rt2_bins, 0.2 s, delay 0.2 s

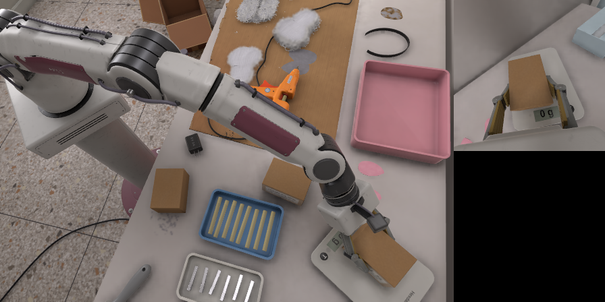R 441 -775 59, 11 -68 -72, -99 -16 0, 77. Camera 213 -686 721, 13 41 -90, 83 -54 -13

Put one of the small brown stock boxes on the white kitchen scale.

0 128 128 128 128 128 128 126
